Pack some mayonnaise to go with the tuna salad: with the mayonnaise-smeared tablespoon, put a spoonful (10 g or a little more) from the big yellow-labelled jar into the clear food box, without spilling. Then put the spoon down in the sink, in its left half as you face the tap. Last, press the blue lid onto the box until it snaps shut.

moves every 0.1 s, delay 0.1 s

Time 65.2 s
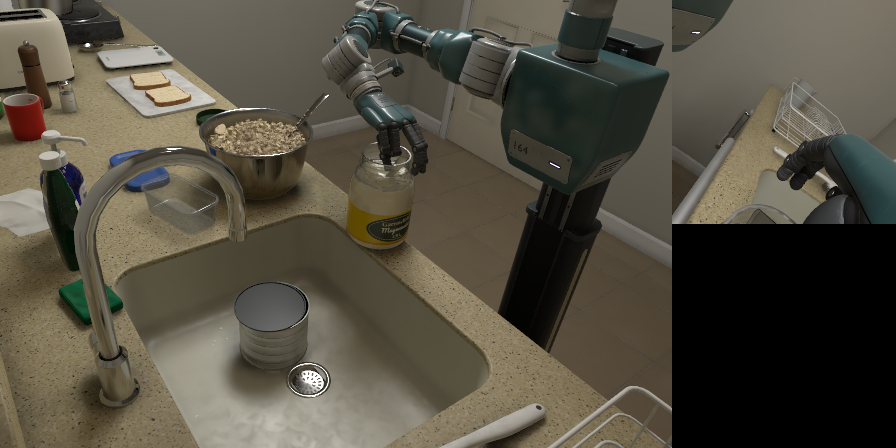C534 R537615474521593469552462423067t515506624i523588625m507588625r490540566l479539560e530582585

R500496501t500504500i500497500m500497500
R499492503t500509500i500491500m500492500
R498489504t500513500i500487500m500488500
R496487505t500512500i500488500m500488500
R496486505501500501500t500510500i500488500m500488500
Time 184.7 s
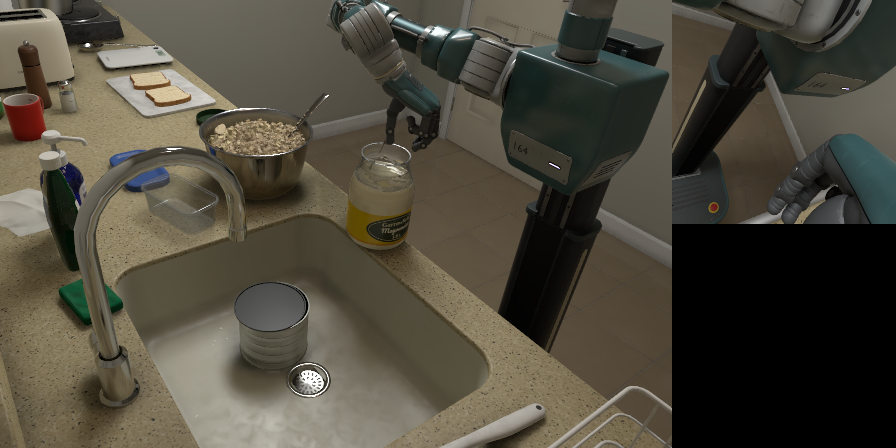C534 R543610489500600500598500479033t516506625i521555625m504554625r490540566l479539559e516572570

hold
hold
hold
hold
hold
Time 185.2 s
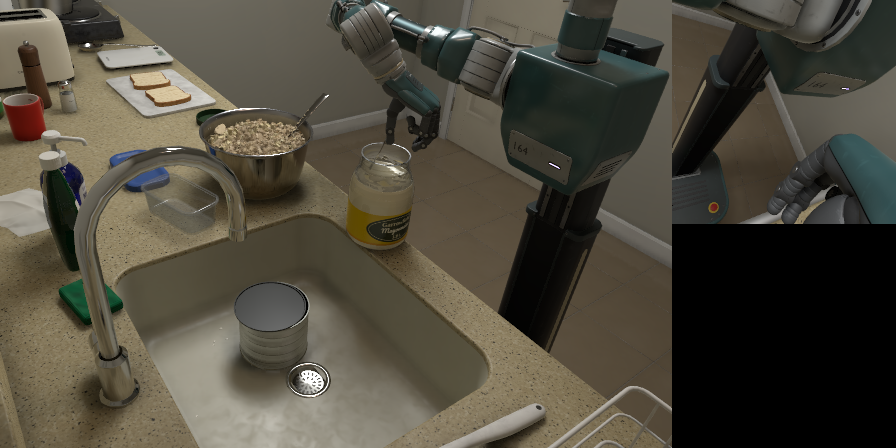C534 R543610489500600500598500479033t516506625i521555625m504554625r490540566l479539559e516572570

hold
hold
hold
hold
hold
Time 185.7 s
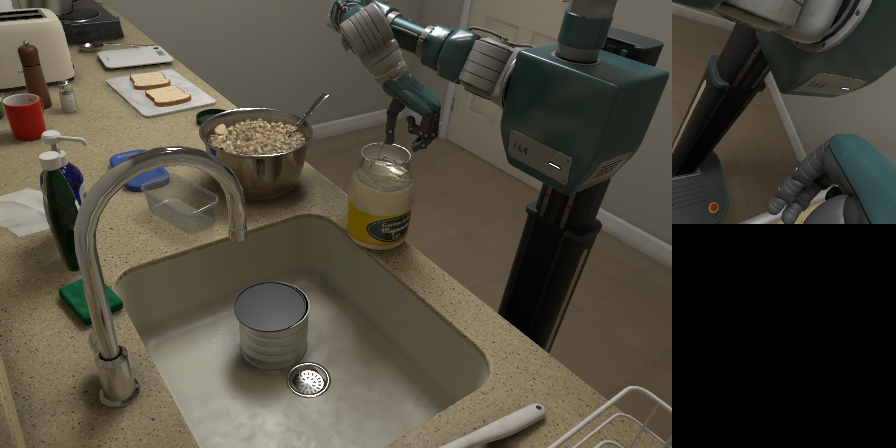C534 R543610489500600500598500479033t516506625i521555625m504554625r490540566l479539559e516572570

hold
hold
hold
hold
R501500500500499500500
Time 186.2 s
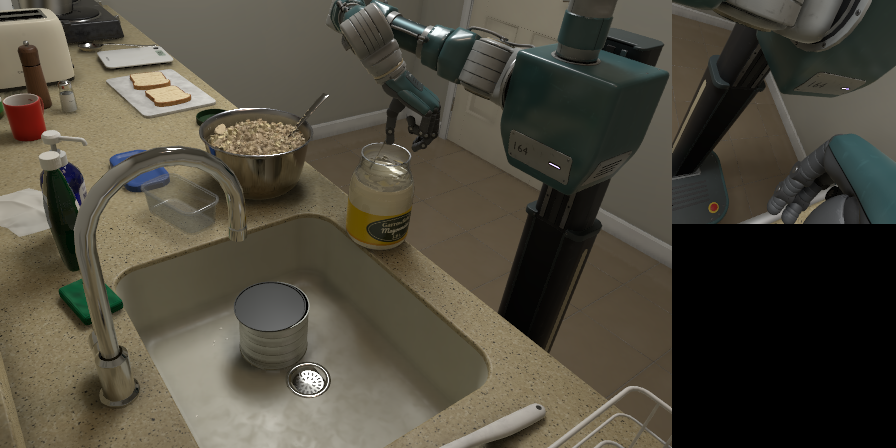C534 R543610489500600500598500479033t516506625i521555625m504554625r490540566l479539559e516572570

R499500501501499501500
R498500501501499501500
R498500500500499501500
R498500500500499502500
R498500500501499503500
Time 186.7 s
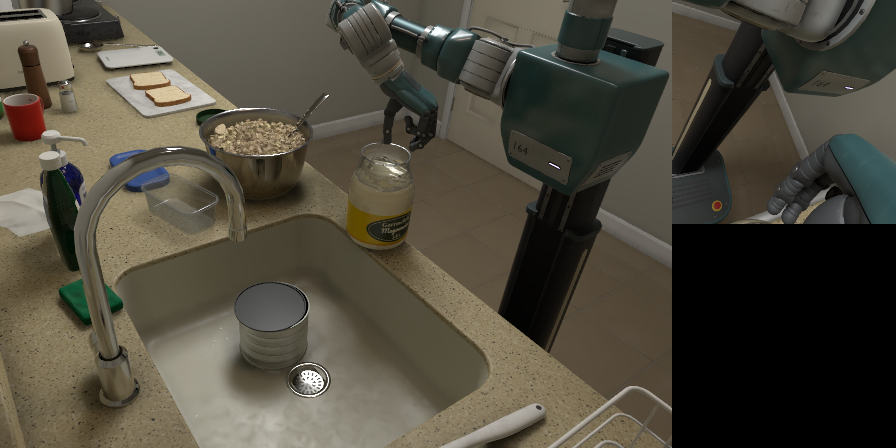C534 R542610489498600500598502481033t516506625i521555625m504554625r490540566l479539559e516572569

R498499499501499503500
R498499499501499504500
R500496499502499510500
R501494499503499516500
R493498501503500519500e500487496
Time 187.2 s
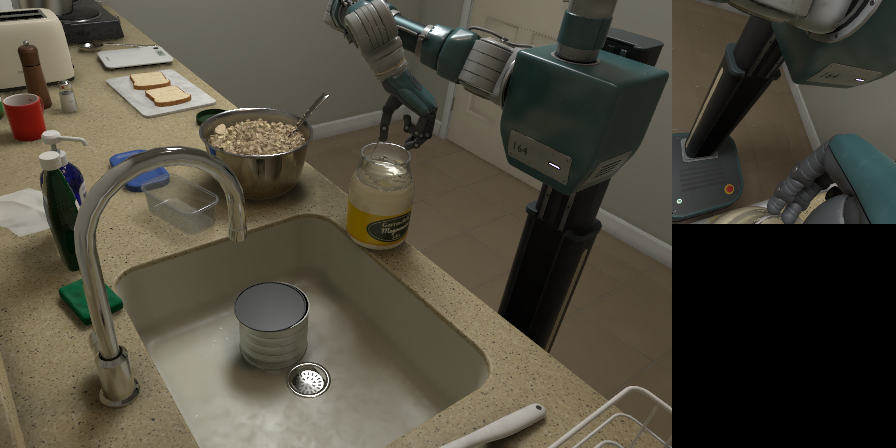C534 R540609489483599503597517483033t516506625i521555625m504554625r490540566l479539559e514569566

R483504504503500518500
R480505506502500512500
R482503504501500504500
R488500502499500495500
R493500501498500489500
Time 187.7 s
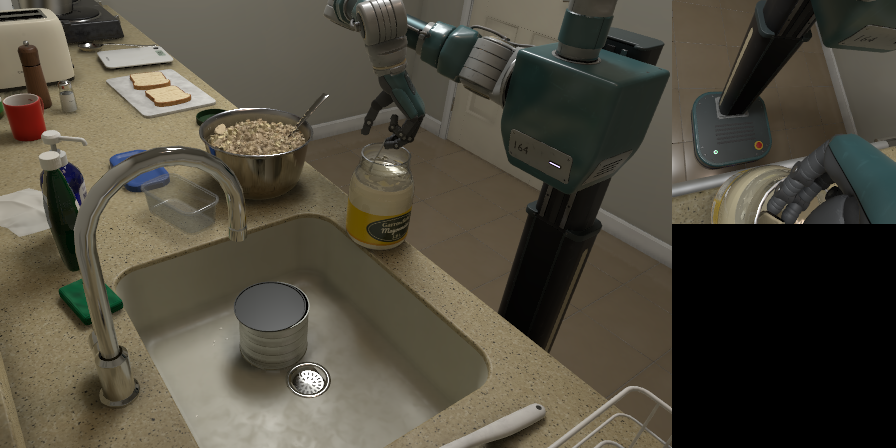C534 R530610491469595505594531484033t515506625i521555625m504554625r490540566l479539559e515569568

R496500501498500486500
R498500501498500487500
R500500500498500492500
hold
R502499499
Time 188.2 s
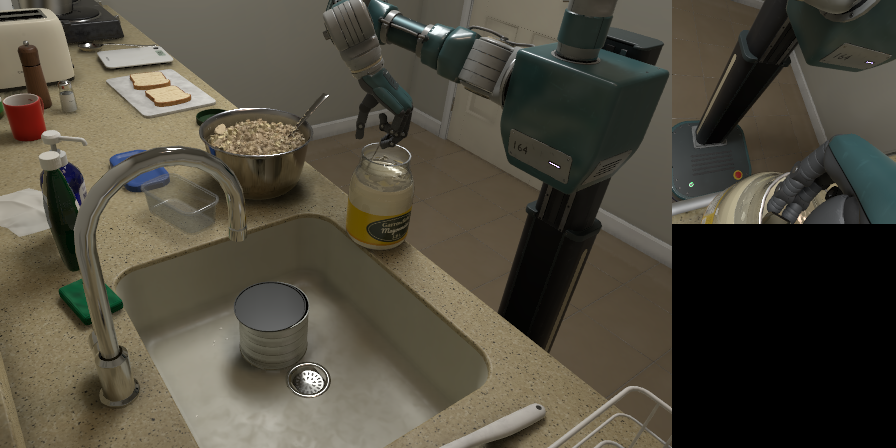C534 R529610491487599502598513483033t515506625i521555625m504554625r490540566l479539559e516572570

hold
hold
hold
hold
hold
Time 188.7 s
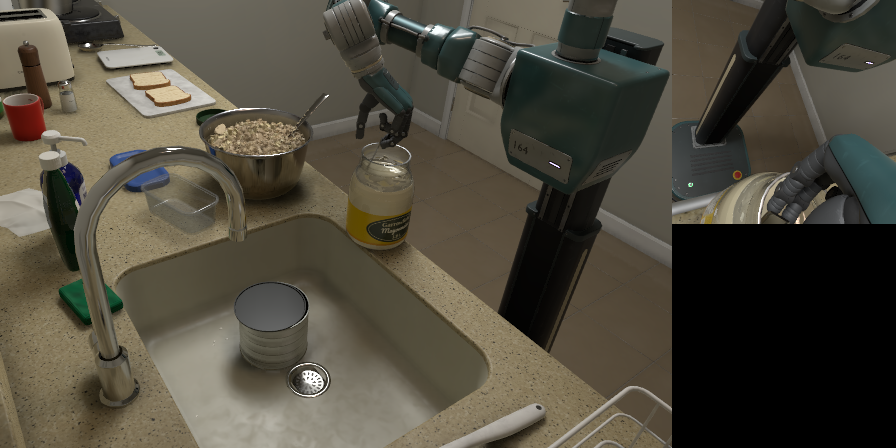C534 R529610491486599502598514483033t515506625i521555625m504554625r490540566l479539559e516571569

hold
hold
hold
hold
R502499500
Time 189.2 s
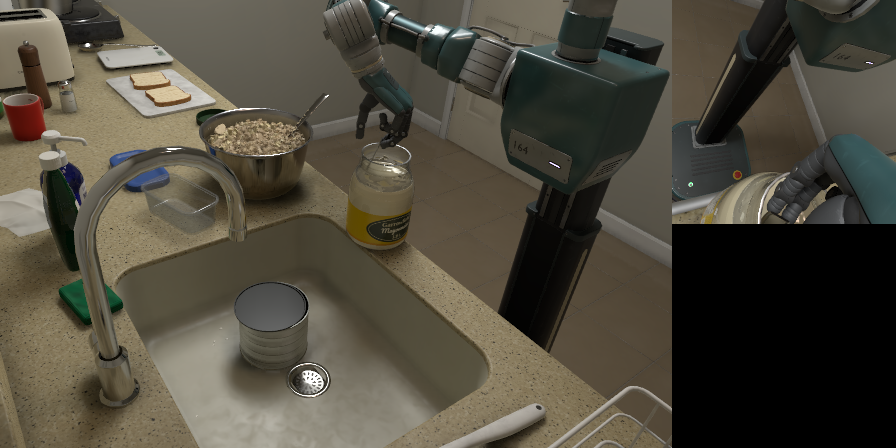C534 R529610491486599502598514483033t515506625i521555625m504554625r490540566l479539559e516571569

hold
hold
hold
hold
Rt501511500
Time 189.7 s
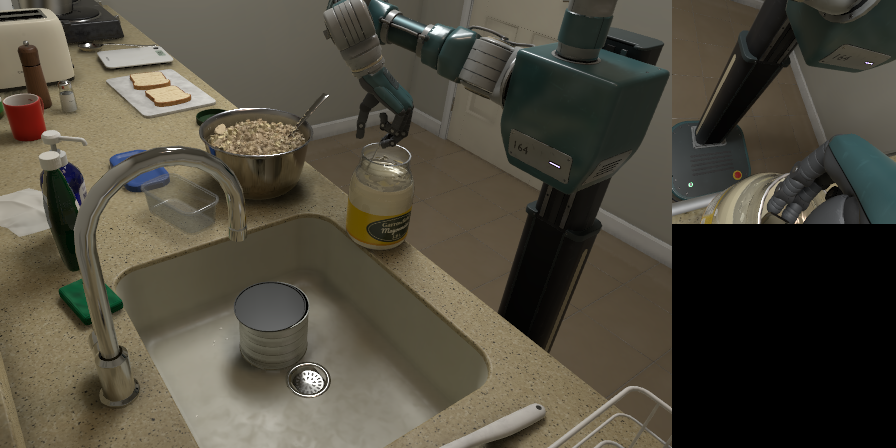C534 R529610491486599502598514483033t515506625i521555625m504554625r490540566l479539559e516571570

Rt499507501
Rt500509501
Rt500508500
Rt501509500
Rt501509500
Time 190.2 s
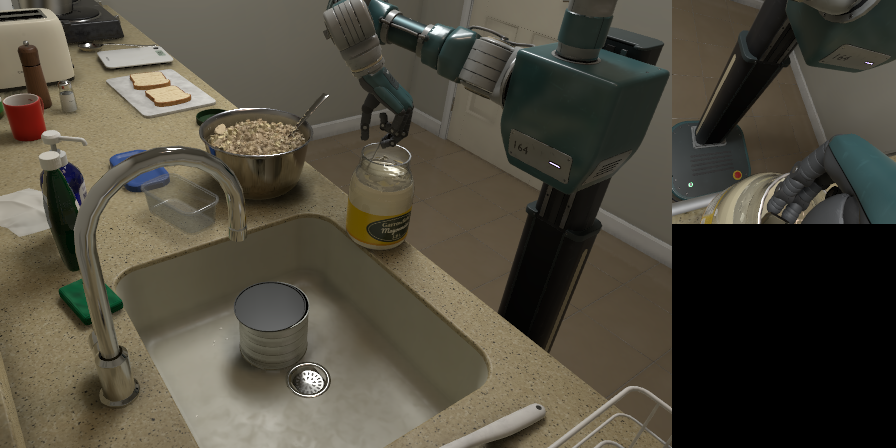C534 R529610491486599502598514483020t516519625i521555625m504554625r490540566l479539559e516571570

Rt501507500
Rt501508500
Rt501508499
Rt501508499
Rt501508499
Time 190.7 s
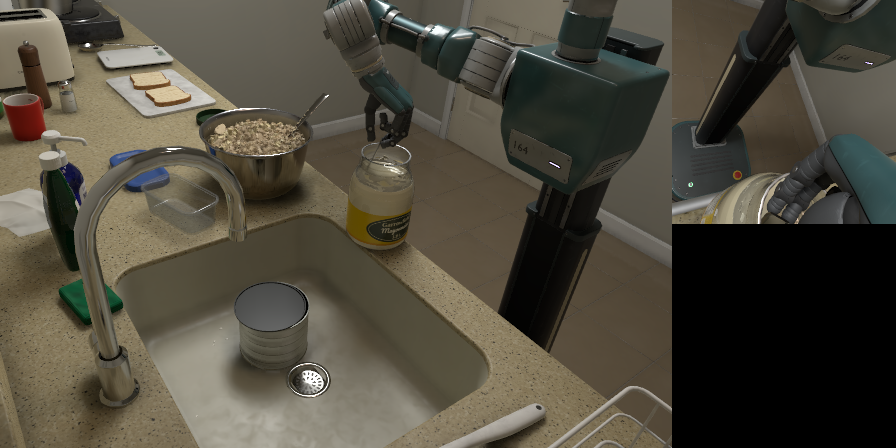C534 R529610491486599502598514483009t518531625i521555625m504554625r490540566l479539559e516571570

Rt501507499
Rt501507499
Rt501507499
Rt501507499
Rt500508498
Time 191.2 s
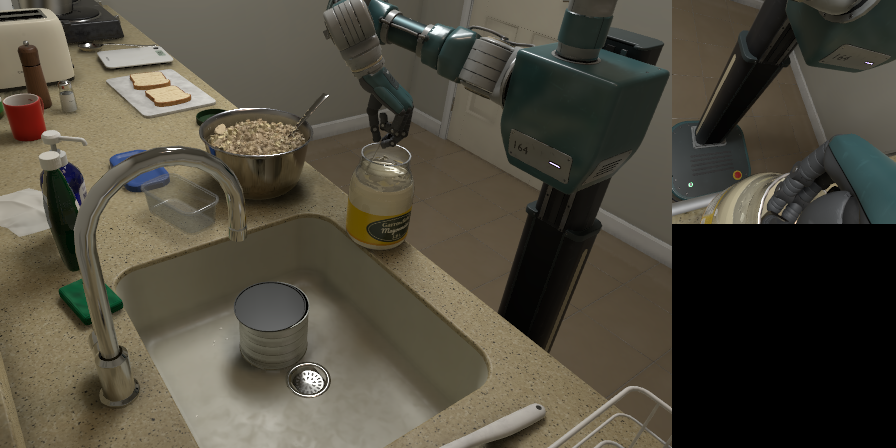C534 R529610491486599502598514483000t519540624i521555625m504555625r490540566l479539559e516571570

Rt500508498i501498500
hold
Rm501498499
Ri499495498
Rm501496498
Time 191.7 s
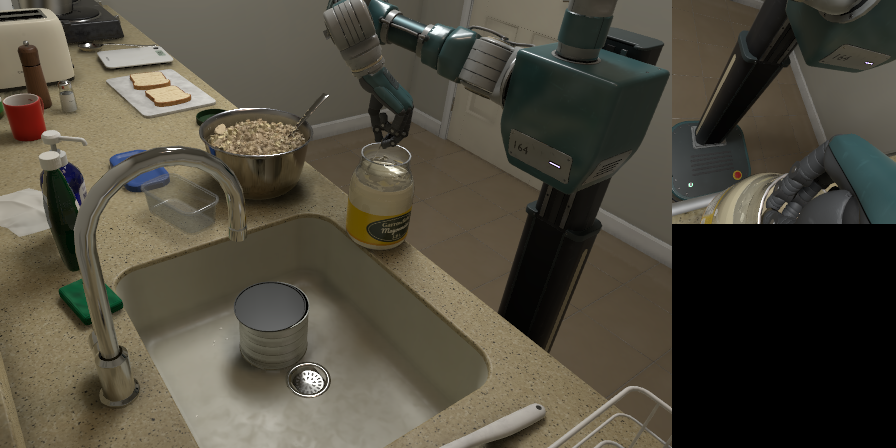C534 R529610491486599502598514483000t519542624i522556626m504555626r490540566l479539559e516571570

hold
hold
hold
hold
hold
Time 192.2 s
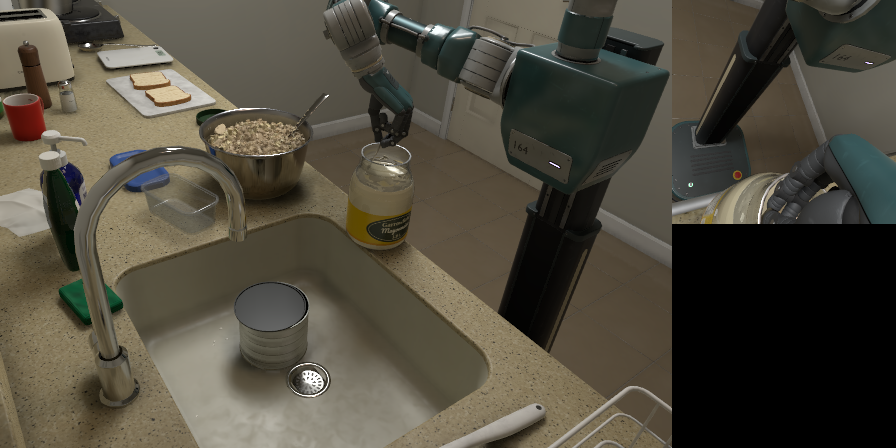C534 R529610491486599502598514483000t519542624i521556626m505554625r490540566l479539559e516571570

hold
hold
hold
hold
hold
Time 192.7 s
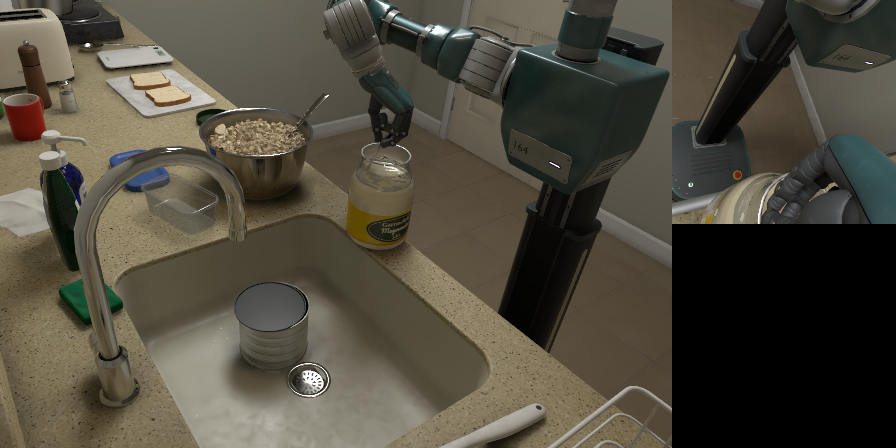C534 R529610491486599502598514483000t519542624i521556626m505554625r490540566l479539559e516571570

hold
hold
hold
hold
hold
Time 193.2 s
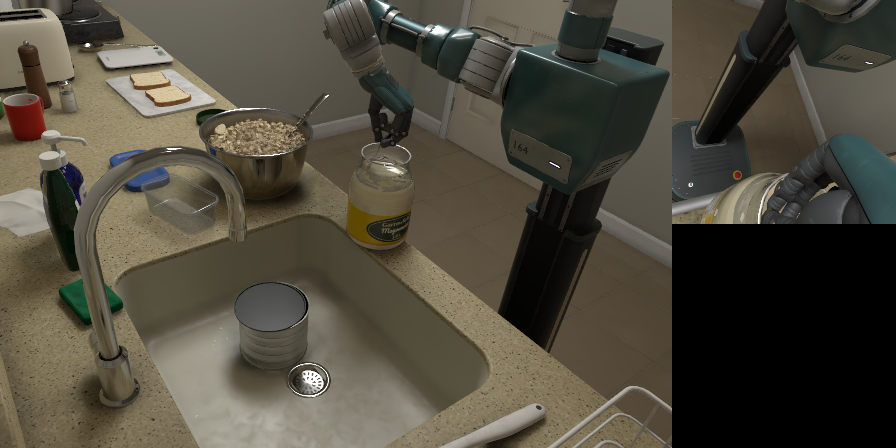C534 R529610491486599502598514483000t519542624i521556626m505554625r490540566l479539559e516571570

hold
hold
hold
hold
hold
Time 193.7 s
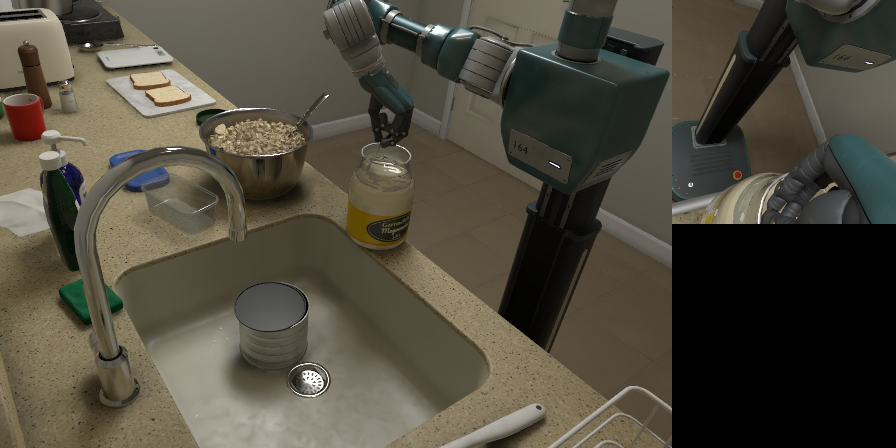C534 R529610491486599502598514483000t519542624i521556626m505554625r490540566l479539559e516571570

hold
hold
hold
hold
hold
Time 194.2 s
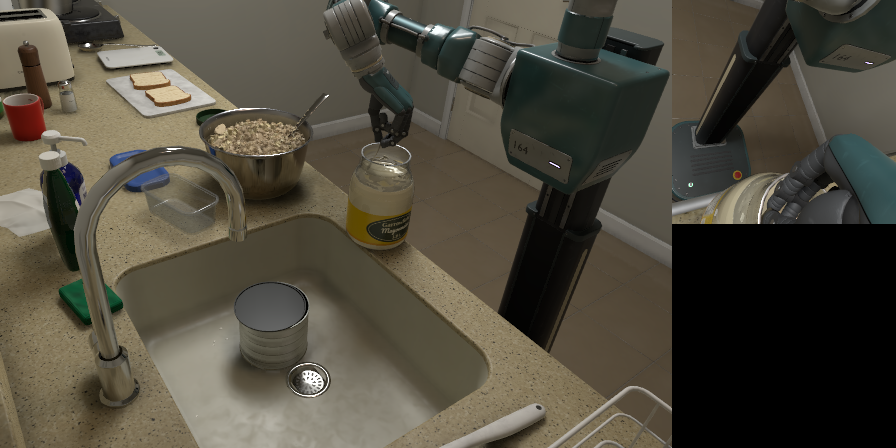C534 R529610491486599502598514483000t519542624i521556626m505554625r490540566l479539559e516571570

hold
hold
hold
hold
hold
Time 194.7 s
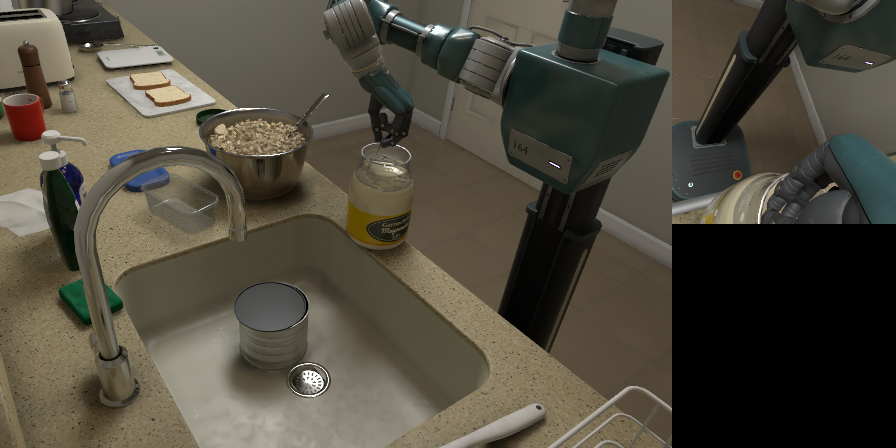C534 R529610491486599502598514483000t519542624i521556626m505554625r490540566l479539559e516571570

hold
R502499497500500501500
R502499495501501502500
R503499493501501503500
R504500492501502503500
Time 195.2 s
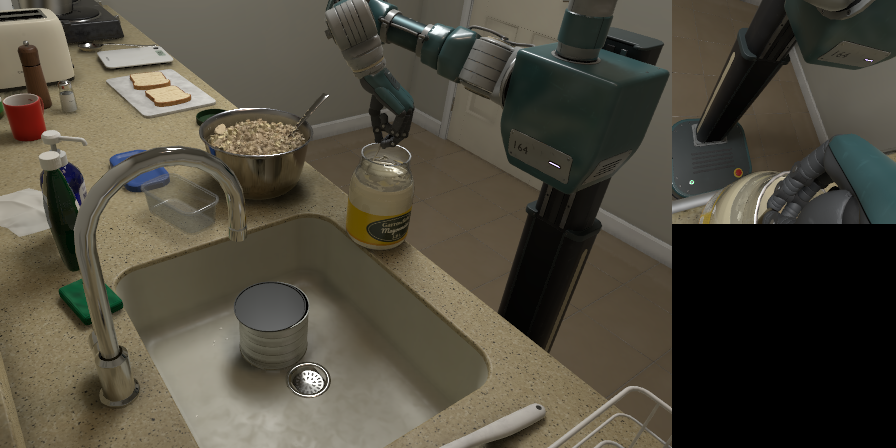C534 R529610490484599503597516482000t519542624i521556626m505554625r490540566l479539559e515570568

R504500492500502503500
R503500492500502503500
R503501492501501504500
R503501491501501504500
R503501492500502503500
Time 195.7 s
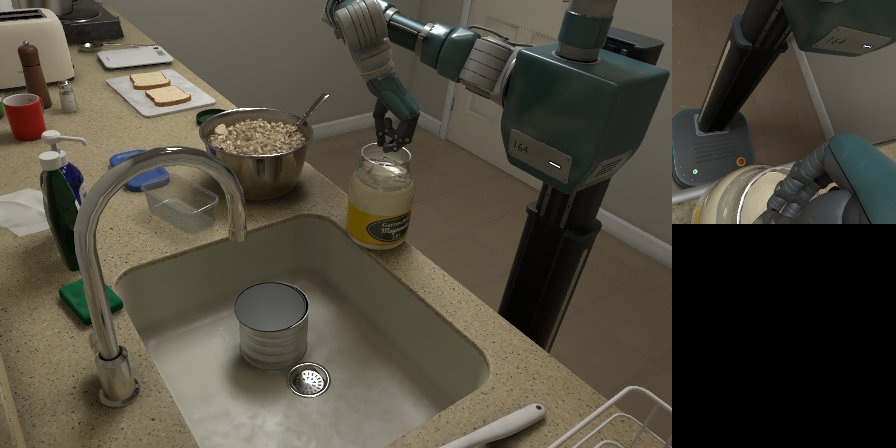C534 R530610485478597505595522480000t519542624i521556626m505554625r490540566l479539559e512568564

R502501494500502502500
hold
hold
hold
hold
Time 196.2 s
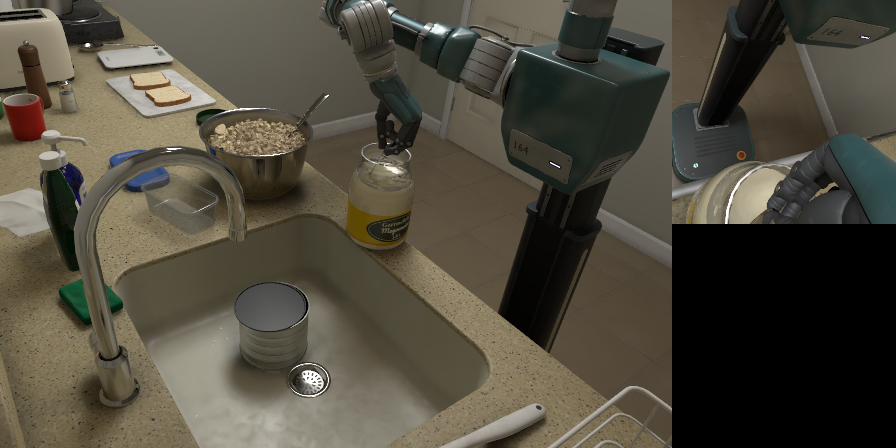C534 R531610484477597505595524478000t519542624i521556626m505554625r490540566l479539559e512568562

hold
hold
hold
hold
hold
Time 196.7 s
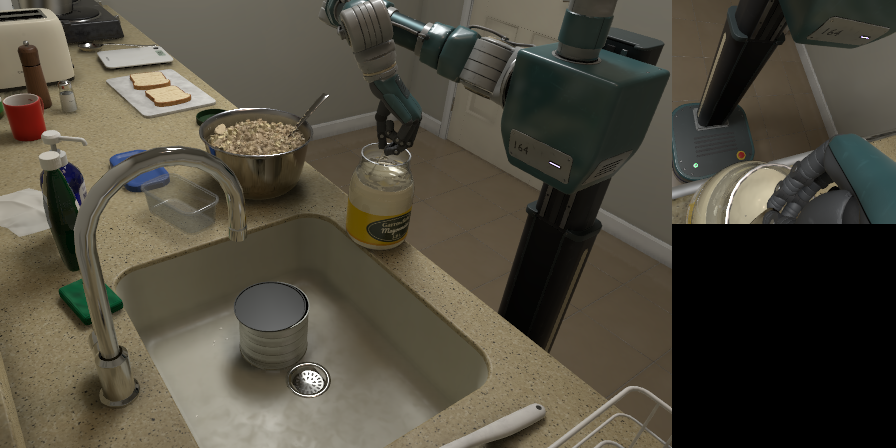C534 R531610484477597505595524478000t519542624i521556626m505554625r490540566l479539559e512568562

Rt500496500i500497499m499500500
Rt501498499
Rt502498499
Rt502497499
Rt502495500i500498500
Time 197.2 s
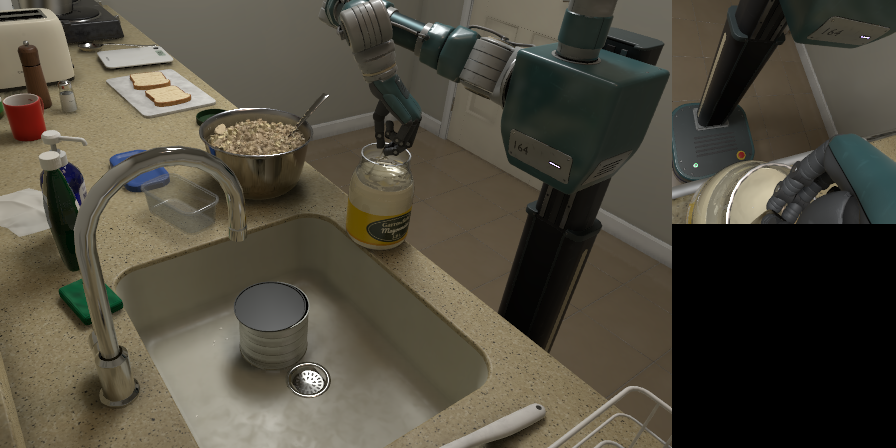C534 R530610484477597505595524478001t521538623i521554625m504554625r490540566l479539559e512568563

Rt501492501
Rt498490502
Rt497494501i500501500
Rt497498500
Rt498501500
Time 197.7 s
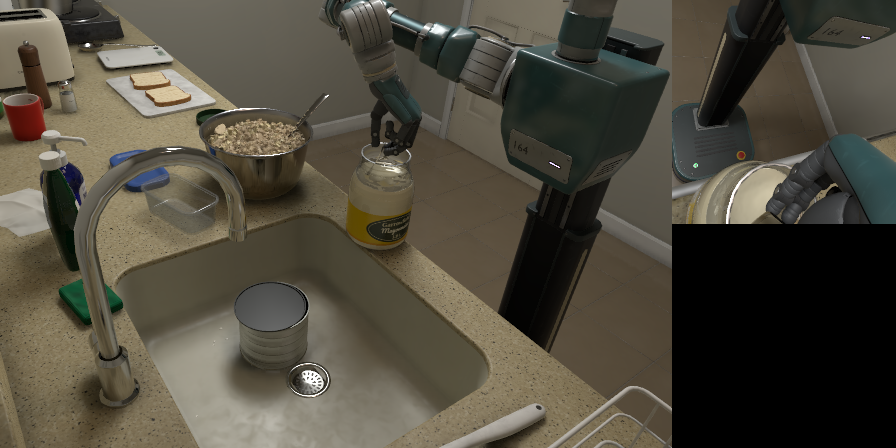C534 R530610484477597505595524478010t519529624i521554625m504554625r490540566l479539559e512568563

hold
hold
hold
hold
R501503500501501501500
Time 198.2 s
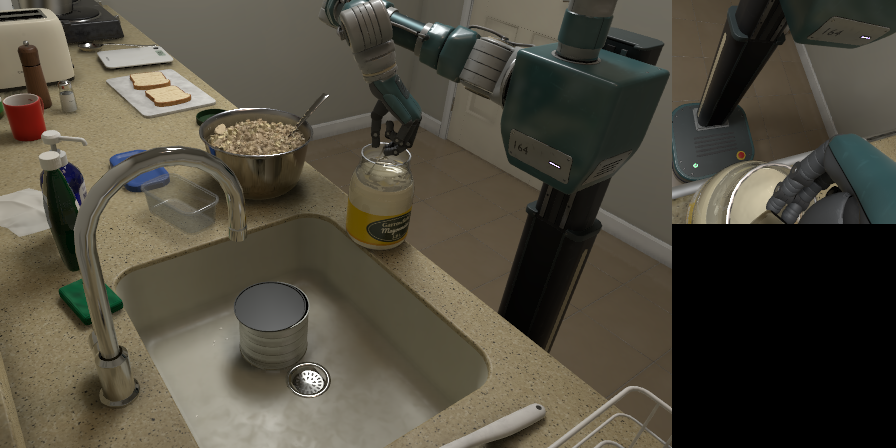C534 R530610484477597505595524478009t518530625i521554625m504554625r490540566l479539559e512568563

R501506500501502503500
R501509500501503504500
R501509500501504504500
R501509500501503503500
R501508499501503503500e502498504
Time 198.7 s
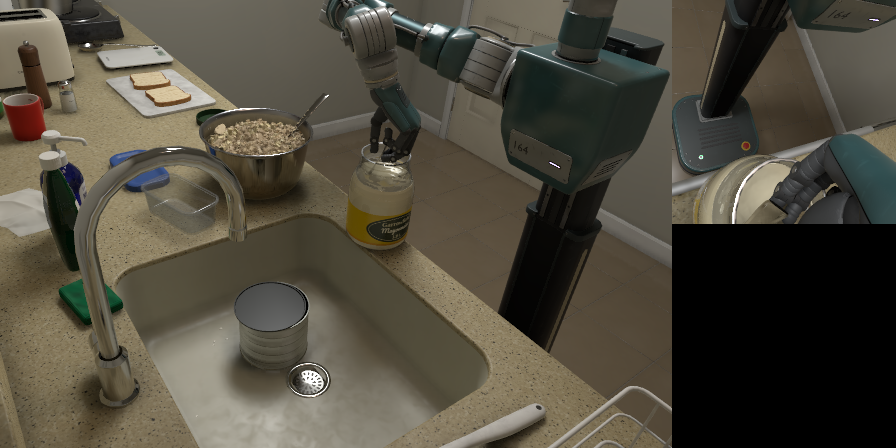C534 R530615484472596508592529474009t518530625i521554625m504554625r490540566l479539559e512569563

Re502498503
hold
R502500500
hold
Rt499499500
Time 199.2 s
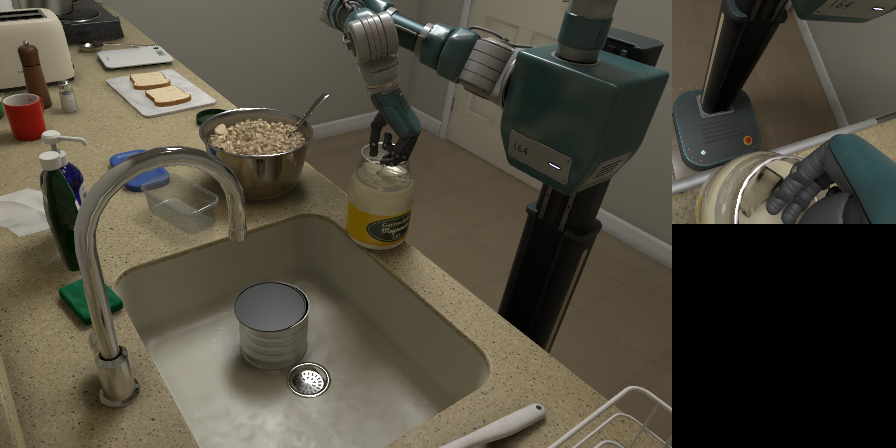C534 R530616484470595509591531472009t518530625i521554625m504554625r490540566l479539559e512568563

hold
hold
Ri499500500
hold
hold
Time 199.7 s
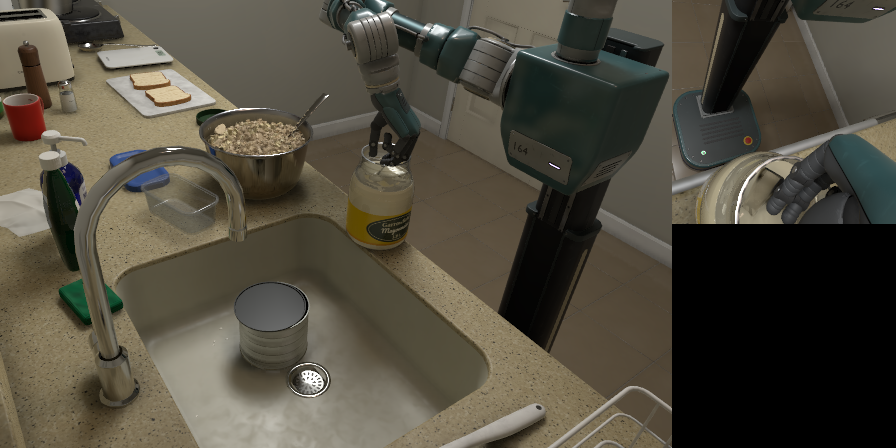C534 R530616484470595509591531472010t517529625i520554625m504554625r490540566l479539559e512568563

hold
Ri501500500
hold
hold
hold
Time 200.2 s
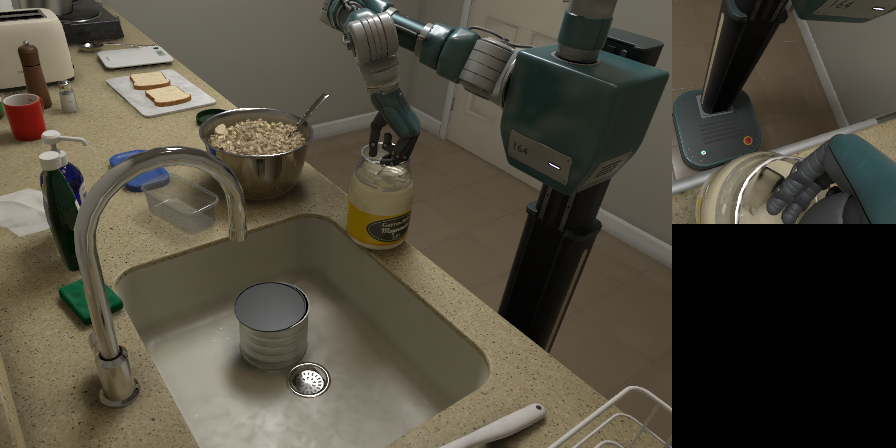C534 R530616484470595509591531472010t517529625i521554625m504554625r490540566l479539559e512568563

hold
hold
hold
hold
hold
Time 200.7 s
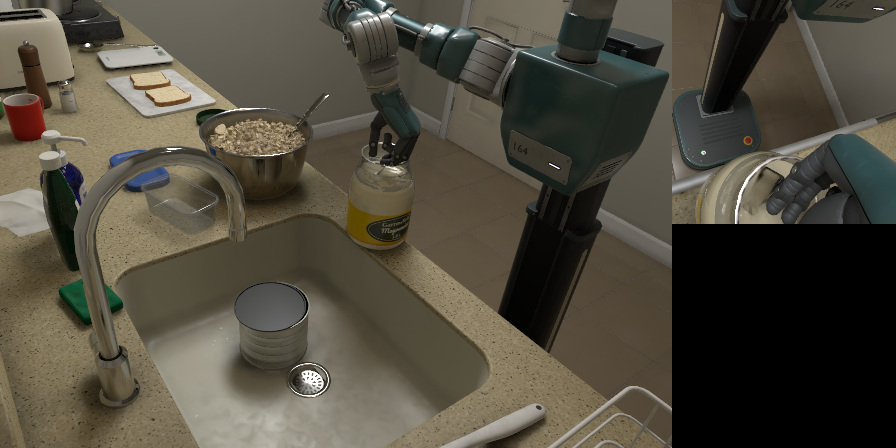C534 R530616484470595509591531472010t517529625i521554625m504554625r490540566l479539559e512568563

hold
Ri499500500
hold
hold
hold
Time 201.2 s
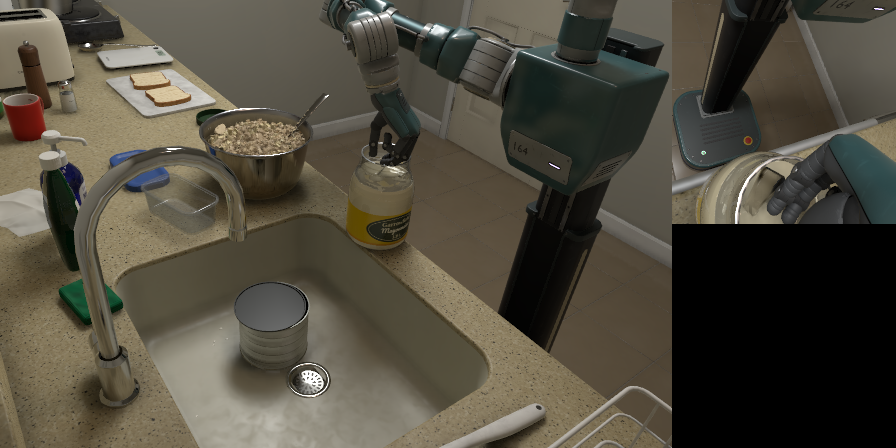C534 R530616484470595509591531472010t517529625i520554625m504554625r490540566l479539559e512568563

Ri501500500
hold
hold
hold
hold
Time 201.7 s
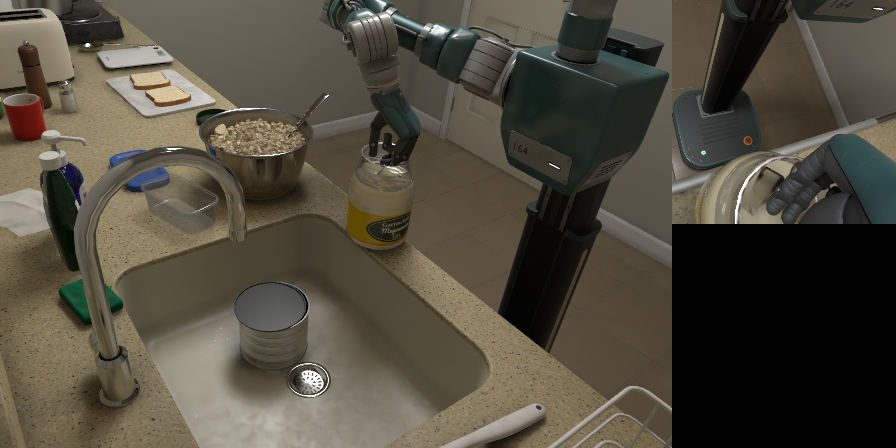C534 R530616484470595509591531472010t517529625i521554625m504554625r490540566l479539559e512568563

hold
hold
hold
Ri500501500
hold
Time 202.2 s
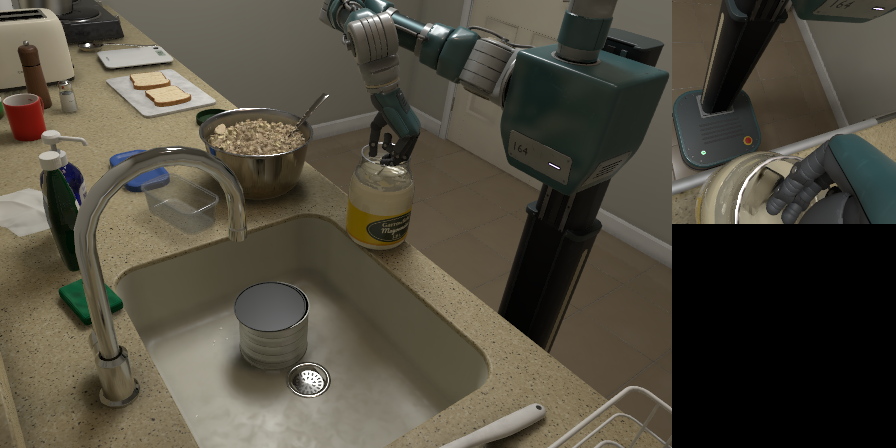C534 R530616484470595509591531472010t517529625i521554625m504554625r490540566l479539559e512568563

hold
Ri500499500
Ri500498500
hold
hold
